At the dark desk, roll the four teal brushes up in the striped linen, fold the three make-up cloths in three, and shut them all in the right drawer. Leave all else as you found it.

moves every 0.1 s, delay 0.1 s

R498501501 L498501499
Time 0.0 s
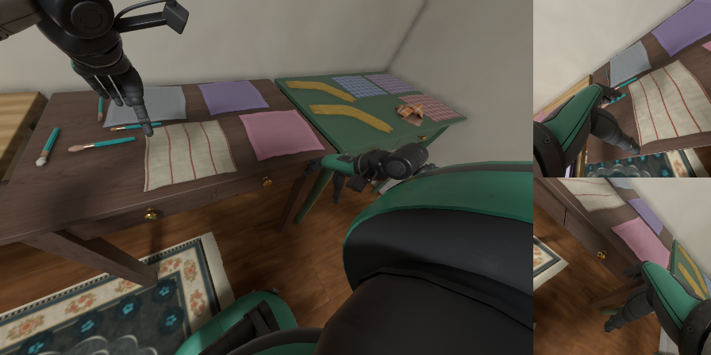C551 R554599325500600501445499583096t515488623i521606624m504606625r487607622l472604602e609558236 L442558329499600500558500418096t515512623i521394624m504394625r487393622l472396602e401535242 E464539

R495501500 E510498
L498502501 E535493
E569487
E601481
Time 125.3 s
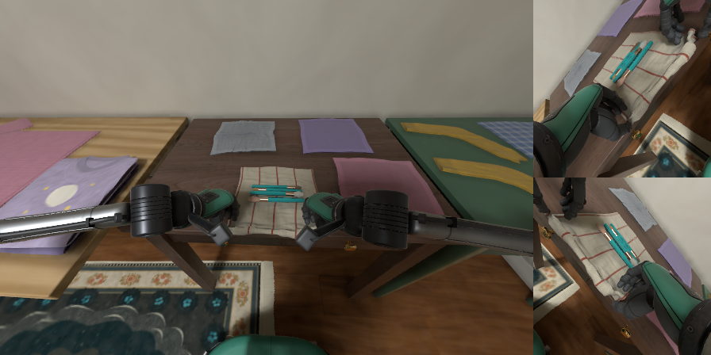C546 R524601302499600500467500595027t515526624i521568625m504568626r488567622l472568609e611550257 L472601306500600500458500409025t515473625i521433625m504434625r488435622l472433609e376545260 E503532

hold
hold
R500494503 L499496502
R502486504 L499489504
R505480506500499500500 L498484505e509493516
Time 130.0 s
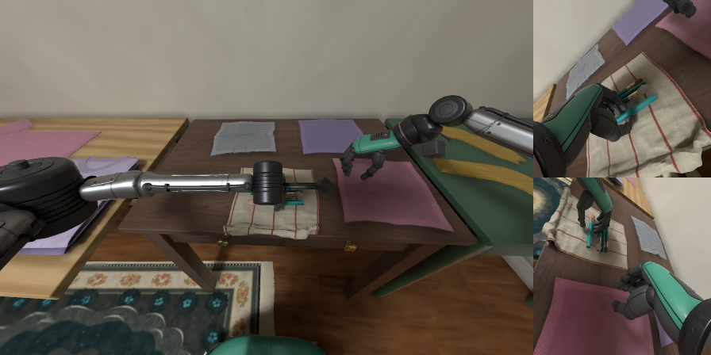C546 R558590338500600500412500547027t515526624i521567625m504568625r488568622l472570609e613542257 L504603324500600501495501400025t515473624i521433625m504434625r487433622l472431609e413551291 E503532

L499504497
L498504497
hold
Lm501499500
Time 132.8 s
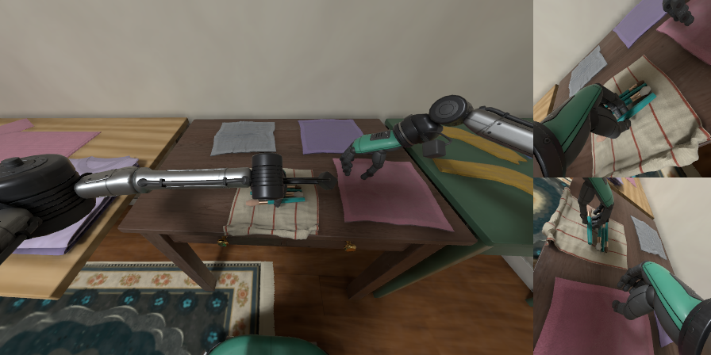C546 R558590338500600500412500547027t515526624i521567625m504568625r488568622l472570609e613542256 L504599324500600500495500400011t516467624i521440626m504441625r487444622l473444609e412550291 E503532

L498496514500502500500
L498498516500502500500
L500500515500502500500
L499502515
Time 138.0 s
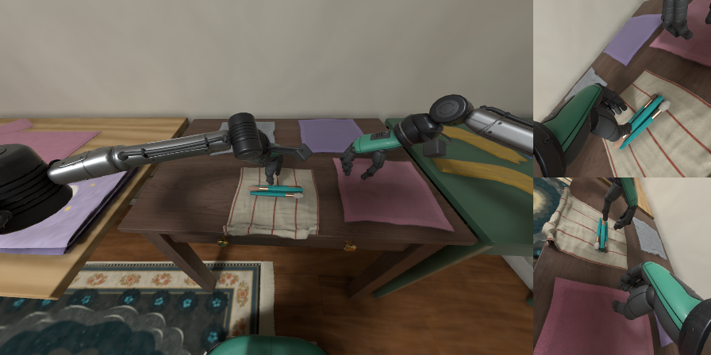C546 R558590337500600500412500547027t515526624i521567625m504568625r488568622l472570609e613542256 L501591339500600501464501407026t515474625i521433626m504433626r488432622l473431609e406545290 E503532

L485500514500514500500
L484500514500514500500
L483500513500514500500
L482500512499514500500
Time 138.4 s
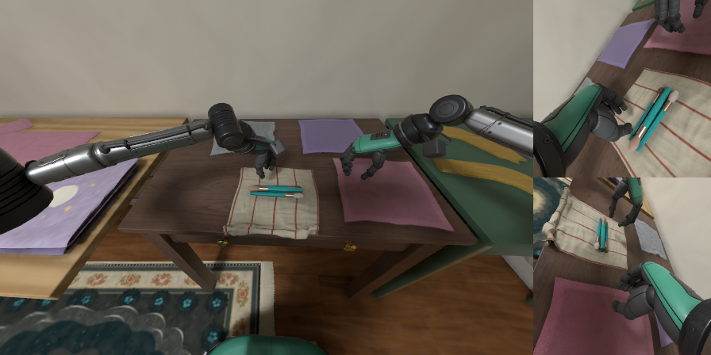C546 R558590337500600500412500547027t515526624i521567625m504568625r488568622l472570609e613542256 L495590344500600501447501415026t515474625i521433626m504433626r488432622l473431609e401544287 E503532

L482501510499514500500
L483501508500514500500
L483502505500514500500
L482502502500514500500
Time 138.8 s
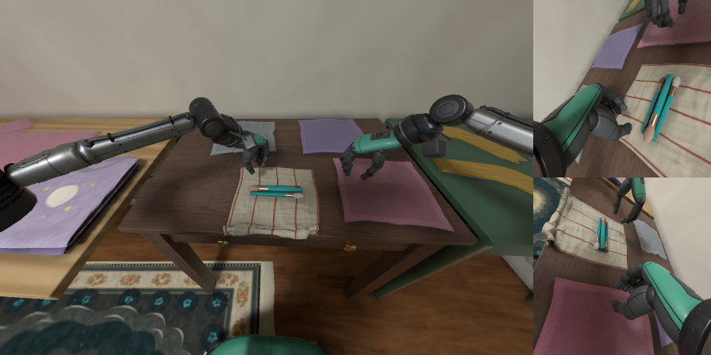C546 R558590337500600500412500547027t515526624i521567625m504568625r488568622l472570609e613542256 L489590347500600500431500427026t515474625i521433626m504433626r488432622l473431609e397544284 E503532

L481502499500514500500
L480502497500514500500
L479502495499514500500e493494496
L478502494499514500500
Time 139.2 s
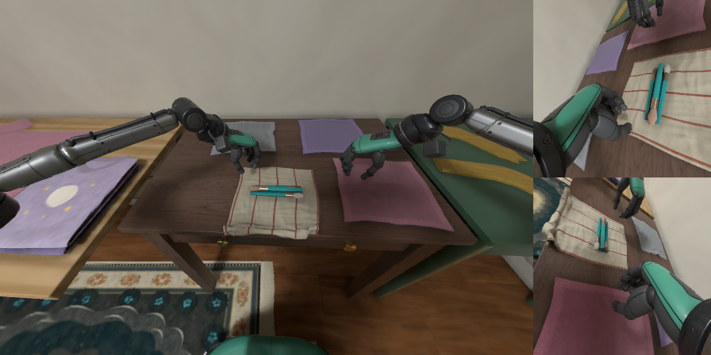C546 R558590337500600500412500547027t515526624i521567625m504568625r488568622l472570609e613542256 L481590347500600501419501442026t515474625i521433626m504433626r488432622l473431609e393545281 E503532

L478502494500513501500
L480502495500511501500
L485503495499508500500
L489502497499506500500
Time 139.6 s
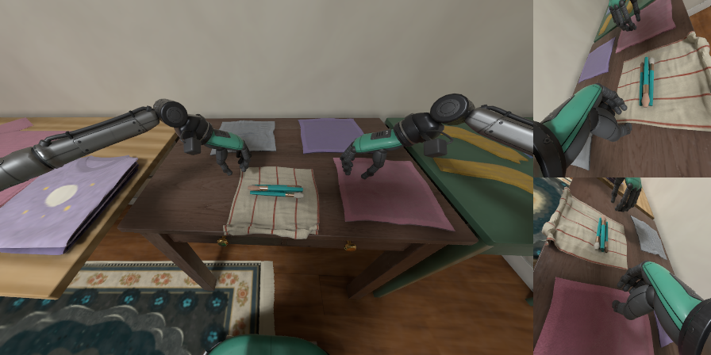C546 R558589337500600500412500547027t515526624i521567625m504568625r488568622l472570609e613542256 L473589343500600501410500457026t515474625i521433626m504433626r488432622l473431609e388544277 E503532

L494502499
hold
hold
hold
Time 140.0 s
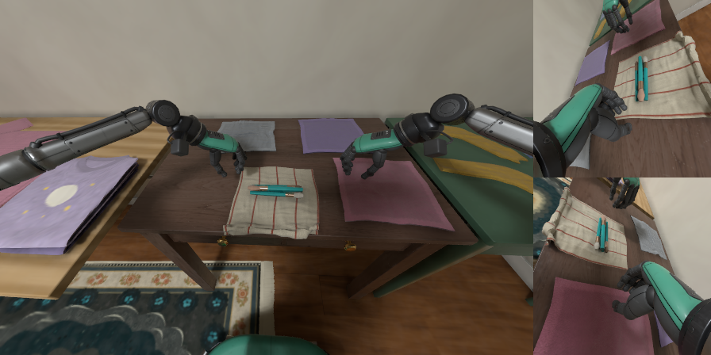C546 R558589337500600500412500547027t515526624i521567625m504568625r488568622l472570609e613542256 L471589342500600500408500462026t515474625i521433626m504433626r488432622l473431609e387545276 E503532

R494502506500498500500t500499500i500501500m500501500r500502500l501502500 L500502506500502500500t500501500i500498500m500498500r500499500l500498500
R489502511500497500500 L502502510500503500500
R482502516500495500500 L504503514499505500500i500499500
R479502518500494499500 L505503516499506500500t500501500
R476502520500493499500 L505503518500507500500
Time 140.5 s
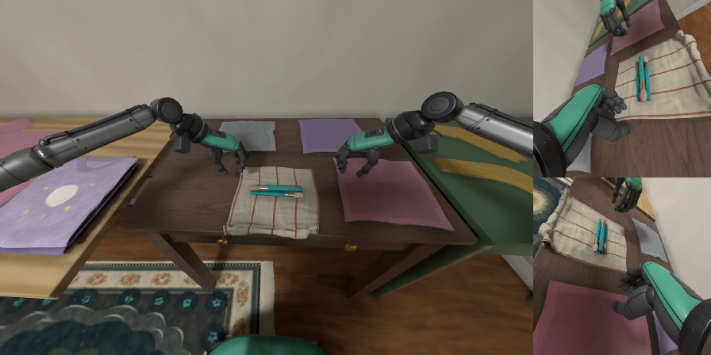C546 R555590340500600500410499543028t515525624i521568625m504569625r488569622l473571609e610542261 L472589345500600500406500466029t515474625i521431626m504431626r488431622l472429609e390545278 E503532

R475503521500493500500 L506503519500507500500
R474504520500492500500e490500512 L506504519500508500500
R474505519500492500500 L507505518500508500500
R475505517500493500500 L507505517500508500500
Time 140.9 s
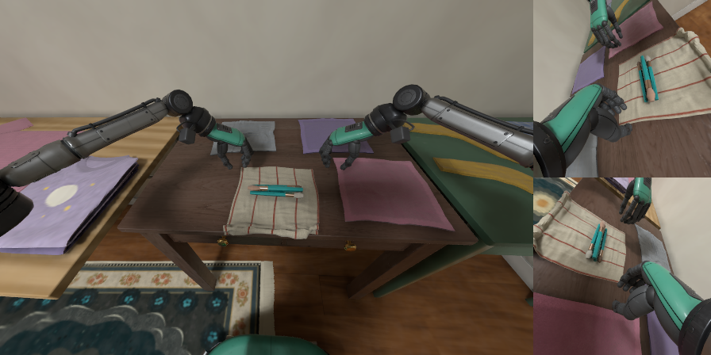C546 R545590348500600500406500534028t515525624i521568625m504569625r488569622l473572609e602544271 L474590351500600500403500475029t515475625i521431626m504431626r488431622l472429609e397547284 E503532

R475506516500493500500 L507506516500508500500
R477507515500492500500 L506507516500508500500
R477510514500492499500 L506510515500508501500
R480514512500492499500 L506515513500507501500
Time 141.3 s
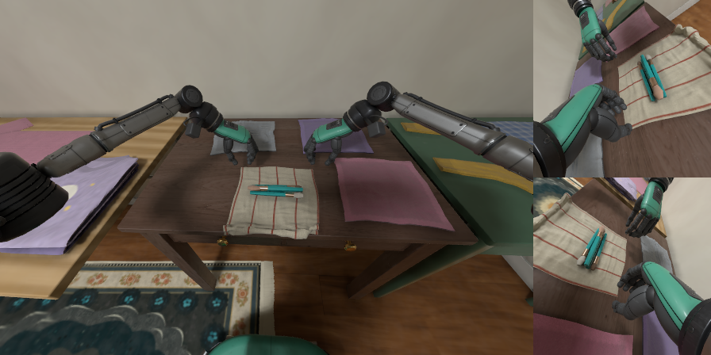C546 R535592353500600500403500523028t515525624i521568625m504569625r488569622l473572609e592544279 L477592357500600500401500487029t515475625i521431626m504431626r488431622l472429609e405548289 E503532

R482517510500493499500 L506517511500507501500
R487515508500494499500 L504517509500505501500
R490512506500496499500 L503512507500504501500
L501508505
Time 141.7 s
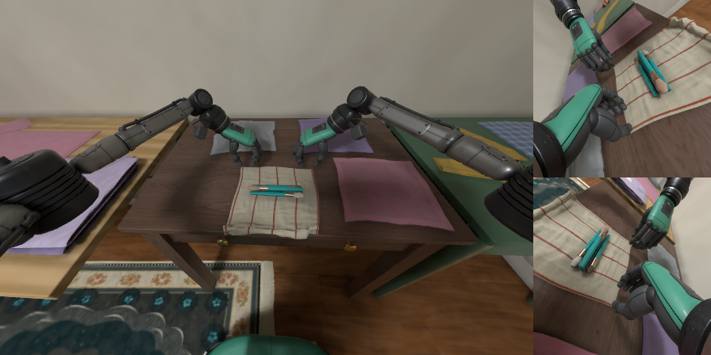C546 R528597356501600500401501513028t515525624i521568625m504569625r488569622l473572609e583547284 L480597360499600500400499496029t515475625i521431626m504431626r488431622l472429609e414550292 E503532

R498504503 Le501492502
hold
hold
hold
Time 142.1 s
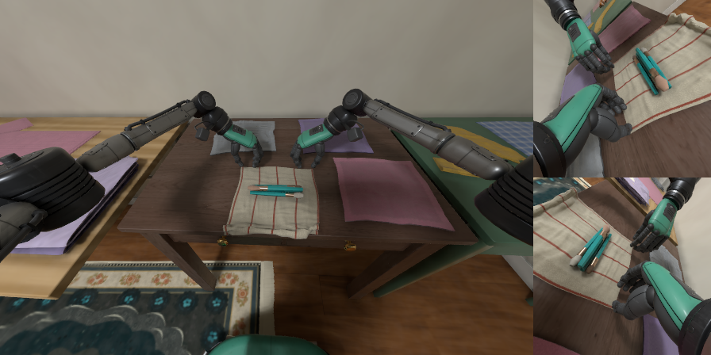C546 R527598357502600500401502512028t515525624i521568625m504569625r488569622l473572609e582547285 L480598361498600500400498498029t515475625i521431626m504431626r488431622l472429609e415549293 E503532

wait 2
R500503504 L499502504
hold
R499502503
hold
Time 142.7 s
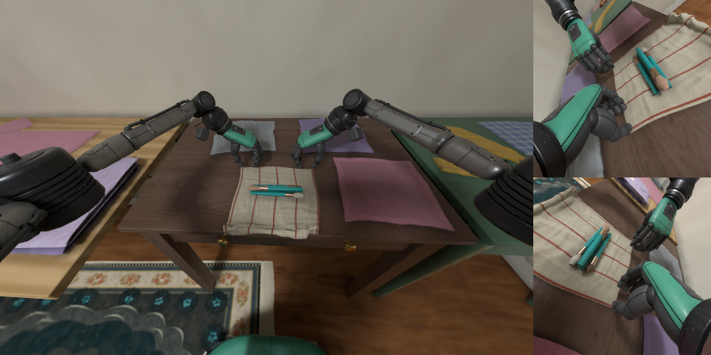C546 R527598357502600500401502512028t515525624i521568625m504569625r488569622l473572609e582547285 L480599361498600500400498498029t515475625i521431626m504431626r488431622l472429609e415549293 E503532

hold
hold
R499506503500500501500 L499505504500500499500
R500509504500500502500 L499509505500500498500
R500511504500500502500 L499511505500500498500
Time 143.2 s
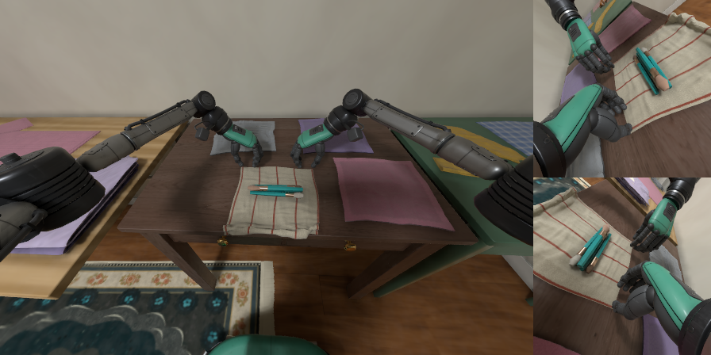C546 R527599357501600500401501512028t515525624i521568625m504569625r488569622l473572609e582547285 L480599361499600500400499498029t515475625i521431626m504431626r488431622l472429609e415549293 E503532

R499510504500500502500 L499510506500500498500
R499510503500500503500e517502490 L499510506500500497500
R499510503 L498510505499500497500
R500507503 L498507504
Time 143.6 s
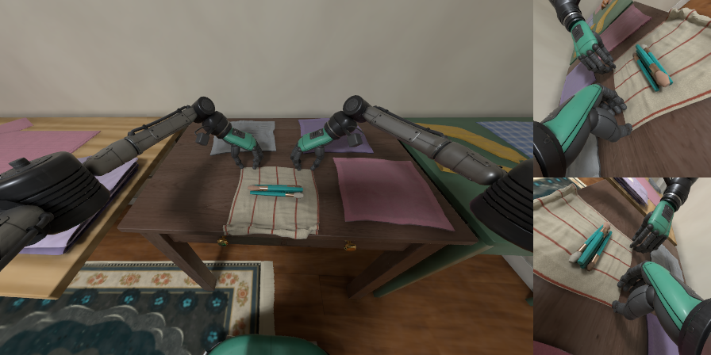C546 R527602357498600500401498512028t515525624i521568625m504569625r488569622l473572609e581549284 L480602362502600501400502498029t515475625i521431626m504431626r488431622l472429609e416551293 E503532

L499505504
hold
hold
hold
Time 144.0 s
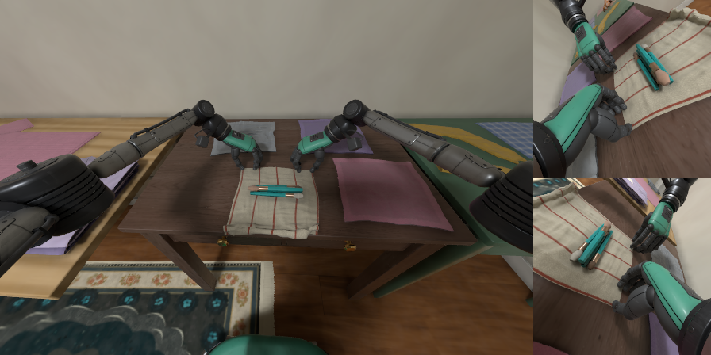C546 R527604357497600500401497512028t515525624i521568625m504569625r488569622l473572609e581550285 L480603363504600500400504498029t515475625i521431626m504431626r488431622l472429609e417552293 E503532

R499503504 Lt500501500
R499504504
R499505503
hold
Rt500499501
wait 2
R498505503t500505500i500495500m500495500r500495500l500495500 L500504503t500495500i500506500m500506500r500506500l500505500
R497505504t500506500 L501504503
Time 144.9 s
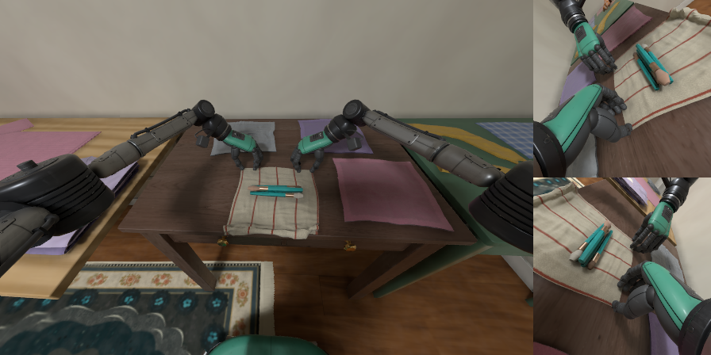C546 R527604358497600501401497512028t515525625i521568625m504569625r488569622l473572609e581550285 L480603363503600500400503498029t515475624i521431626m504431626r488431622l472429609e417552293 E503532

R496505504i500494500m500495500r500495500 L502504503i500506500m500506500r500506500l500505500
R495505503t500506500i500494500m500495500r500495500l500495500 L503504504t500495500i500506499m500506499r500506500l500505500
R495505503t500506500i500494500m500495500r500495500l500495500 L503504504i500506500m500506500r500506500l500505500
R496505503t500506500i500494500m500495500r500495500l500495500 L503504504t500496500i500506500m500506500r500506500l500504500
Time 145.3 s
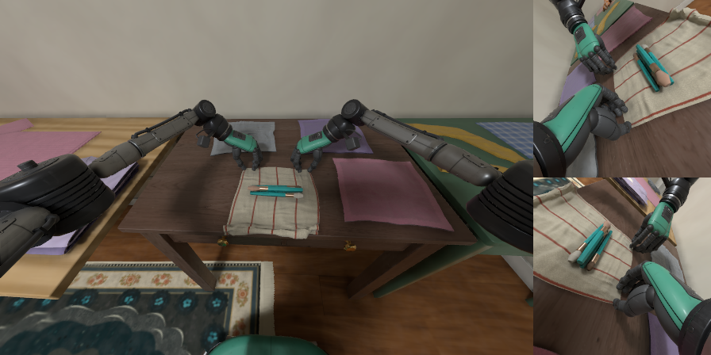C546 R526604358497600501401497512017t515531625i521562626m504563626r488563622l473566609e581550285 L481603363503600500400503498017t515471624i521439626m504438626r488438622l472435609e418552293 E503532

R496505504t500506500i500494500m500494500r500495500l500495500 L503504503t500495500i500505500m500505500r500506499l500504500
R496505504t500506500i500494500m500494500r500495500l500495500 L503504503t500495500i500506500m500506500r500506500l500504500
R496505503t500506500i500494500m500494500r500495500l500495500 L502504503t500495500i500506500m500506500r500505500l500504500
R496505503t501507500i500493499m500494500r500495500l500494500 L502504503t501494500i500506500m500506500r500505500l500504500
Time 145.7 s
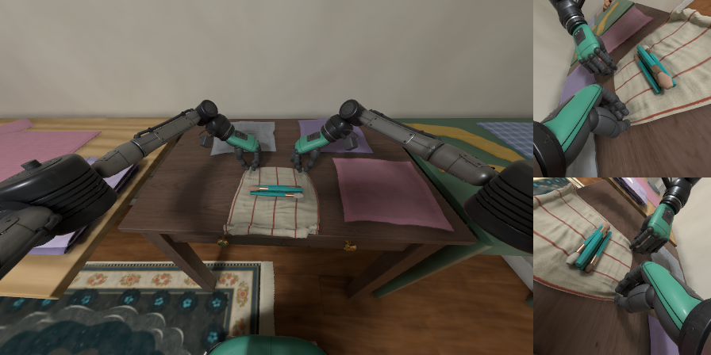C546 R525604358497600501401497512003t514537625i521555626m504556626r488557622l473559609e580550285 L482603363503600500400503498005t514466625i521445626m504446626r488446622l472441609e418552293 E503532

Rt501508499i500493498m500494499r500495500l500494500 Li500506498m500506499r500505500l500504500
Rt501506499i500496499m500496499r500494500l500494500 Lt501494500l501505500
Rt501509497i499494498r500494500l500495500 Li500503499m500501499l501505500
Rt502514495i499492497m500497498 Lt501491497i500503499m500503498l500505500
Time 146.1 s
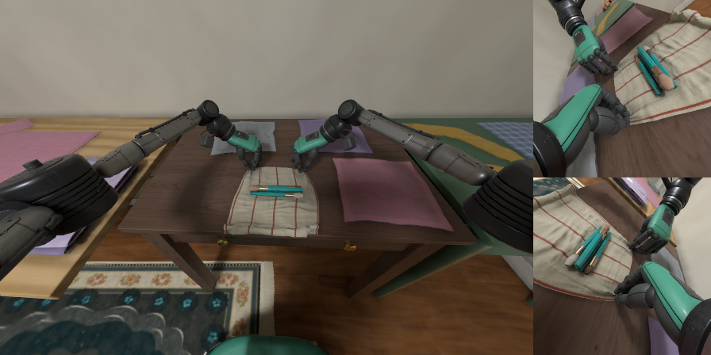C546 R524604358497600501401497512000t514539626i522551626m504551626r488551622l472552610e580550286 L483603363503600500400503498000t514463625i521450625m504451626r488452622l472446609e419552294 E503532

Rt502517494i499491497m500496498 Lt502487495i499506498m500504498l500504500
Lt502484494i499508497m500506497
L499504504m500505498
Lt502485495
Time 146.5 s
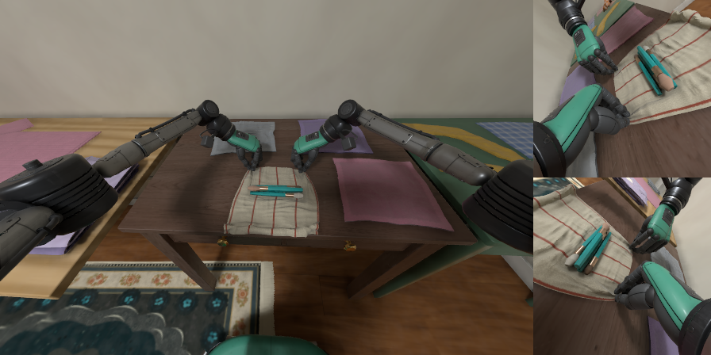C546 R524604358497600501401497512000t514539625i522550626m503551626r488547622l472549610e580550285 L483603363503600500400503498000t514462625i521450625m504451626r488453622l472451609e419552293 E503532

Ri498492497
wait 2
R501502504 L498501504
R502499504i500491497 L496498505
R503496504500500501500 L495496505
R503495503 L495494504
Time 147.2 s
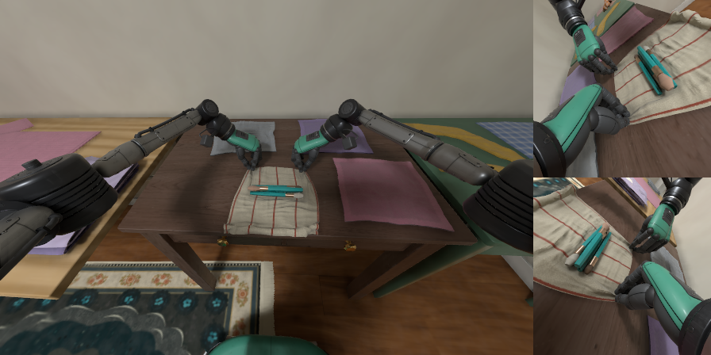C546 R525603358497600500401497512000t513540625i521550626m503550626r488547622l472549610e580550285 L483603363503600500400503498000t514462625i521450625m503452626r488453622l472451609e418552293 E503532

R504495503 L495494504
R503495503 L495495504
R502498503 L496498504
hold
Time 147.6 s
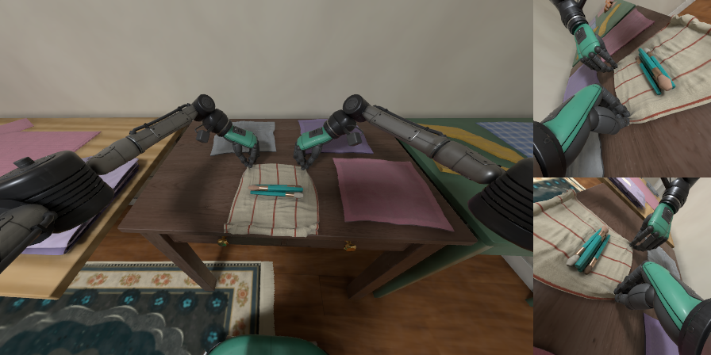C546 R526600358496600501401496512000t514540625i522550626m503551626r488547622l472549610e581549285 L481600363504600500400504498000t514462625i521450626m503452626r488453622l472451609e417551293 E503532

R500502503
hold
hold
R500503504 L499503505501500500500
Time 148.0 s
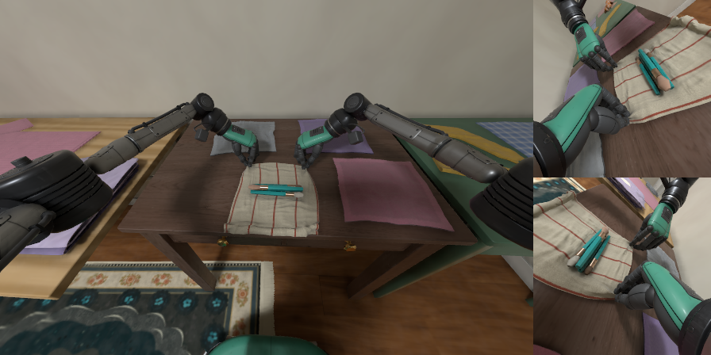C546 R526600358496600501401496512000t514540625i522550626m503551626r488547622l472549610e581549285 L481599363504600500400504498000t514461625i522450626m503452626r488453622l472451609e417551293 E503532

R500503506502500500500 L499503506502500500500
R500503507503500499500 L499503508503500500500
R500503508505500499500 L499503509505500500500
R500503509505500499500 L499503510506500500500
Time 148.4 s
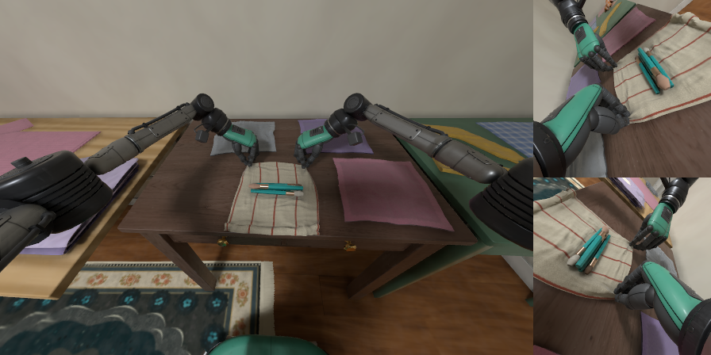C546 R526600359497600504401496512000t514540625i522550626m503551626r488547622l472549610e581549285 L481600365504600503400504498000t514461625i522449626m503451626r488453622l472451609e417551293 E503532

R501504510506500500500 L499503510506500500500
R501503510506500500500 L499503511506500499500
R501503510506500499500 L498503511506500499500
R500503510506500499500 L498503511506500500500
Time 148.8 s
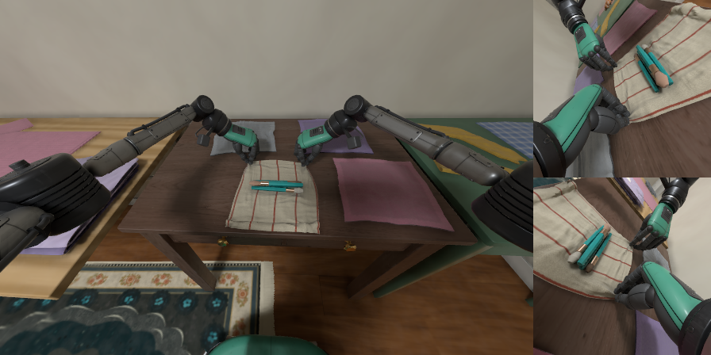C546 R527600362497599512401495512000t514540625i522550626m503551626r488547622l472549610e582549284 L481600368504599512400505498000t514461625i522449626m503452626r488453622l472451609e416552293 E503532

R500503510506500499500 L498503511506500500500
R501504510506501500500 L499504511506500500500
R502503510506501500500 L499504511506499500500
R502504510506500499500 L499504511506499500500
